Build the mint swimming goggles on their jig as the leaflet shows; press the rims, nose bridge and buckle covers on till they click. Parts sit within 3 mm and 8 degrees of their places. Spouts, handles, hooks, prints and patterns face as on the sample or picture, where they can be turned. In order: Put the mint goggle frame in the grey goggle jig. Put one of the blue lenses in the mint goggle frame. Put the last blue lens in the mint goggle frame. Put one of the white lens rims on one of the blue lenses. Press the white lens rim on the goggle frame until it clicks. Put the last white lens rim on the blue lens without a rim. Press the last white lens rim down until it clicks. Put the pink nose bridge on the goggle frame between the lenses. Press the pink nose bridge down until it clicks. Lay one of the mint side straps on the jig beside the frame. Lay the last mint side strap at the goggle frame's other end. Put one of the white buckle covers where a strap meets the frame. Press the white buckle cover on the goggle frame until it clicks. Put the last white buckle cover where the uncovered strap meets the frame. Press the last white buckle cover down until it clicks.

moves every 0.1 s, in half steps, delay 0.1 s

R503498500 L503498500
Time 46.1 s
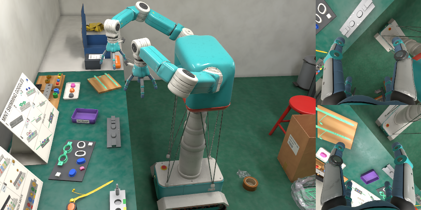C533 R445695660500600499516499401126t500427623i572500623m500572623r428500623e481640723 L489686575500600501484499599126t500573623i573500623m500427623r427500623e533646518

B505500500
B518500500
R497498500 B532500500
B540500500
B538500500
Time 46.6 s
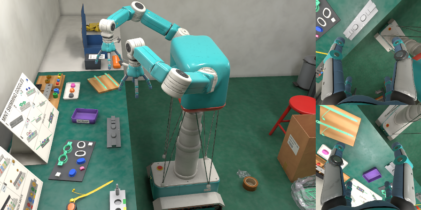C533 R436695658499600499516499401126t500427623i572500623m500572623r428500623e474640722 L480686573500600501484499599126t500573623i573500623m500427623r427500623e525646517

L504496501 B527500500
B512500498
B503500488
B501500472
L499498501 B501499454
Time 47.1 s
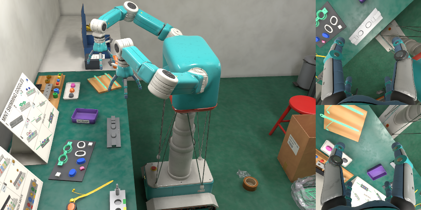C533 R428694659499600499515499401126t500427623i572500623m500572623r428500623e464640721 L470686573500600501486499599126t500573623i573500623m500427623r427500623e513646515

R496502504 L494500503 B500499441
L497498503 B499497435
B499494435
B500492438
B500490444
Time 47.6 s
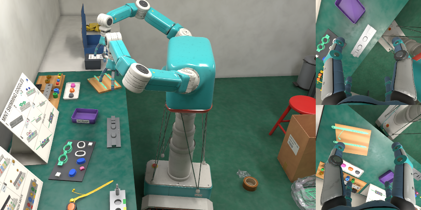C533 R434695684499600499493499400126t500427623i572500623m500572623r428500623e481640736 L456686592500600501508499600126t500573623i573500623m500427623r427500623e487646525

R499498501 B500488458
B500486474
hold
R503496497 L506496497
R503496497
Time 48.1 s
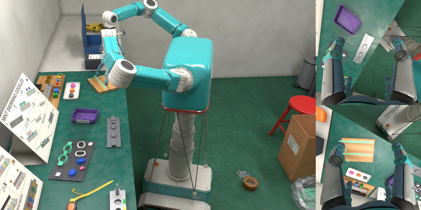C533 R438695695499600499482499402126t500427623i572500623m500572623r428500623e493640743 L451686601501600500518499598126t500573623i573500623m500427623r427500623e472646533

hold
hold
hold
hold
hold
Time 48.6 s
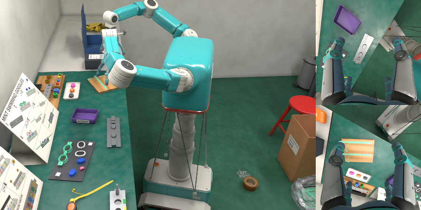C533 R439695696499600499482499402126t500427623i572500623m500572623r428500623e494640743 L451686601500600501519499598126t500573623i573500623m500427623r427500623e472646533

hold
hold
R509496508500502500500 L497504492500502500500t500494500i494500500m500506500r506500500 B500500500
R519496520500506500500 L488514481500504500500t500488500i488500500m500512500r512500500
R539494541500512500500 L479528464500508500500t500488500i488500500m500512500r512500500
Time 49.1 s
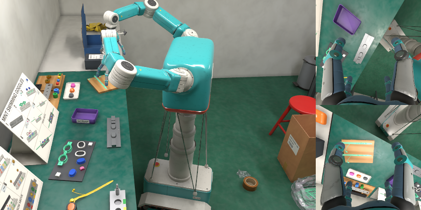C533 R441695697500600499480499402126t500427623i572500623m500572623r428500623e495640744 L451687600501600501520499598125t500569623i569500624m500431624r431500624e473646532

R546498556500516500500 L462544446500512500500t500491500i489500500m500511500r511500500
R551500569500520500500 L452556434500518500500t500494500i489500500m500511500r511500500
R563498577500524500500 L452558428499520501500t500495500i489500500m500511500r511500500
R568496579500528500500 L452558428499522501500t500495500i489500500m500511500r511500500
R567496581501532499500 L449560429500524500500t500494500i489500500m500511500r511500500
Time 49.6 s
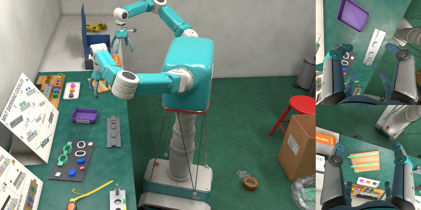C533 R452695712499600499465499406126t500427623i572500623m500572623r428500623e508638759 L440699587501600500532499595096t500556624i553500624m500447624r447500624e476654524

R564498581501532499500 L448560430500526500500t500493500i489500500m500511500r511500500
R567498581501532499500 L449560429499526501500t500492500i488500500m500512500r512500500
R567496581500532500500 L452558431499526501500t500491500i489500500m500511500r511500500e504522490
R567496581500532500500 L449560431500526500500t500491500i495500500m500505500r505500500e500520494
R566498582501532499500 L446560432500526500500t500489500i496500500m500504500r504500500
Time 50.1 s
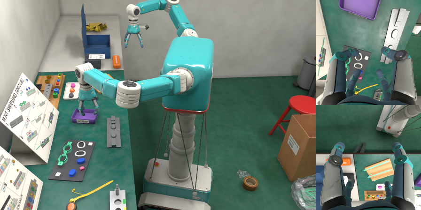C533 R471695736499600500437499422126t500427623i572500623m500572623r428500623e529640775 L424717566501600500554499584067t500544624i536500624m500464624r464500624e479661518

R563498579501530499500 L446560432499526501500t500497499i494500498m500507498r506500498
R563498577500526497500 L448560430499524501500t500485496i475500491m500525491r525500491
R558498570499520499500 L450558430500522500500t500496499i498500499m500502499r502500499
R543498553500514500500 L452558434500518500500t500485496i485500495m500514495r515500495
R530496536501510499500 L455554440499514501500t500502502i512500504m500488504r488500504
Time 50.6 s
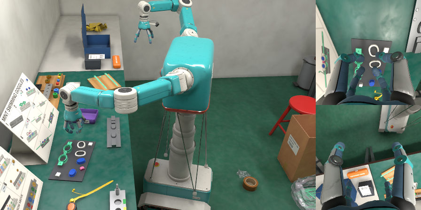C533 R487695756500600499421499439126t500427623i572500623m500572623r428500623e552646783 L410734547501600500571499570040t500531622i523500620m500477620r477500620e476669519

R516496518 L465540452499508501500
R506498508500502500500 L476526467
L489510485
L498502496
R501496499
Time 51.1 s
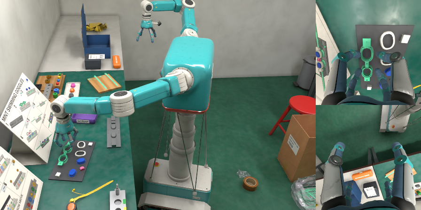C533 R489695760500600500418500442126t500427623i572500623m500572623r428500623e558648784 L403743538500600500574500567050t500532623i532500623m500468623r468500623e472676523

hold
L500496500
hold
hold
hold
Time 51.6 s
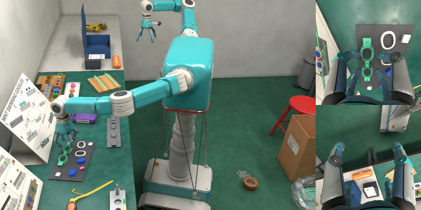C533 R489695760500600500418500442126t500427623i572500623m500572623r428500623e557648784 L402743538500600500574500567051t500532623i533500623m500468623r467500623e472676523

hold
hold
R503496500 L503494500
hold
hold
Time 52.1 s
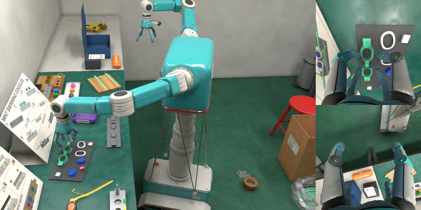C533 R489695760500600500418500442126t500427623i572500623m500572623r428500623e557648784 L402743538500600500574500567051t500532623i533500623m500468623r467500623e472676523

hold
L501504501
L500514503
L499526507
L498532509
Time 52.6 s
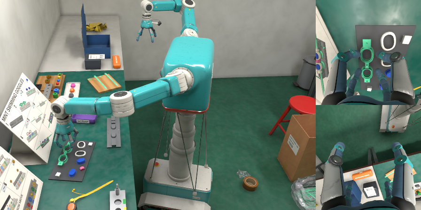C533 R489695760500600500418500442126t500427623i572500623m500572623r428500623e558648784 L402745539500600500574500567051t500532623i533500623m500468623r467500623e472676523

L500532506
L501528501
L500516500
L501506499
hold
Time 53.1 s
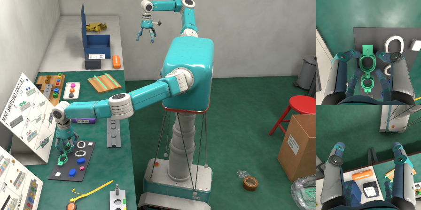C533 R489695760500600500418500442126t500427623i572500623m500572623r428500623e558648784 L402752540500600500574500567051t500532623i533500623m500468623r467500623e471680525

hold
hold
Lt500494500i495500500m500505500r505500500
hold
Lt500494500i495500500m500505500r505500500
Lt500494500i495500500m500505500r505500500
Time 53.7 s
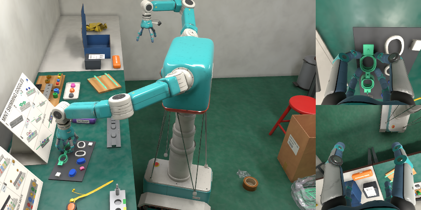C533 R489695760500600500418500442126t500427623i572500623m500572623r428500623e558648784 L402752540500600500574500567043t500528623i529500623m500471623r471500623e471681525

Lt500499500i495500500m500501500r505500500
Li499500500r503500500
Lt500494497i492500497m500509497r508500497
Lt500487495i484500494m500517494r515500494
L501498501t500484493i479500490m500522490r520500490
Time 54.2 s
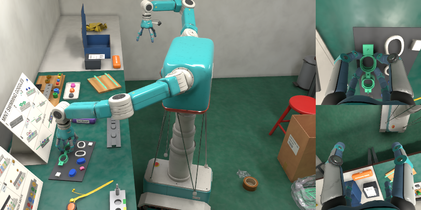C533 R489695760500600500418500442126t500427623i572500623m500572623r428500623e558648784 L402752540500600500574500567039t500526623i527500623m500473623r474500623e471681525

Lt500485494m500521491r519500491
Li480500491
Lr519500492
hold
hold
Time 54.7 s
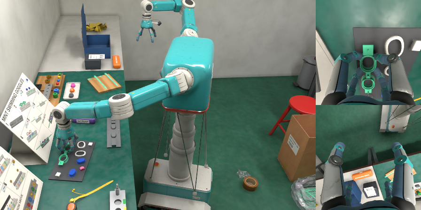C533 R489695760500600500418500442126t500427623i572500623m500572623r428500623e558648784 L402752540500600500574500567037t500525623i526500623m500474623r475500623e471681525

L501484499
L503468503
L516452515
L535446532500498500500
L556462551500494500500
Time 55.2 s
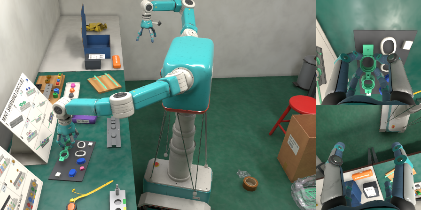C533 R489695760500600500418500442126t500427623i572500623m500572623r428500623e558648784 L404745542500600500574500567037t500525623i526500623m500474623r475500623e472678523

L574484568500492500500
L581496574501490501500e526476478
L582498576501490501500
L582498576501490499500
L584498577501488499500
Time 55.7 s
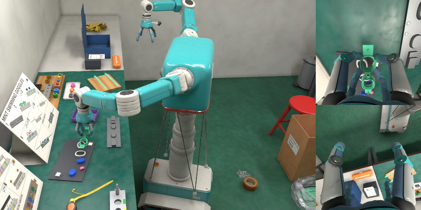C533 R489695760500600500418500442126t500427623i572500623m500572623r428500623e558648784 L424742560499600500569501573037t500525623i526500623m500474623r475500623e479671517

R501496499 L583496579501488499500
L581498577500490500500
L578502575500492500500
L574506568501492499500
L556512551
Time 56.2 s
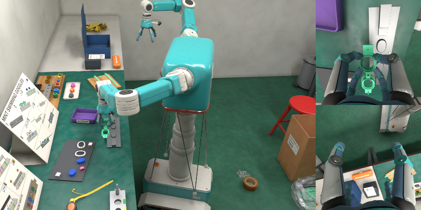C533 R489694760500600500418500442126t500427623i572500623m500572623r428500623e558648784 L444743579500600499562501578037t500525623i526500623m500474623r475500623e478671517

L537518534
L518512516
L507504504
hold
hold
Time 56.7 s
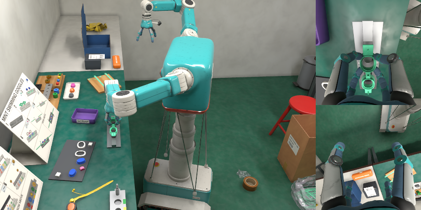C533 R489694760500600500418500442126t500427623i572500623m500572623r428500623e558648784 L452746587500600500560500580037t500525623i526500623m500474623r475500623e475674520

hold
L501506499e496500502
L501514499499500501500e495502506
L503518500
L503518500
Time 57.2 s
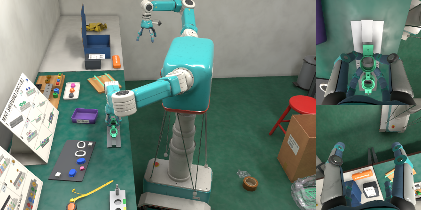C533 R489694760500600500418500442126t500427623i572500623m500572623r428500623e558648784 L453748586500600499560500580037t500525623i526500623m500474623r475500623e474674521

L501516499
L500514500
hold
L501502499
hold
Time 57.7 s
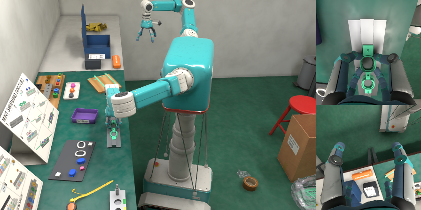C533 R489694760500600500418500442126t500427623i572500623m500572623r428500623e558648784 L452752586500600499560501580037t500524623i526500623m500474623r475500623e474676521

hold
hold
Lt500493498i490500497m500511497r510500497
Lt500499500i499500500m500501500r501500500
Lt500501500i501500500m500499500r499500500
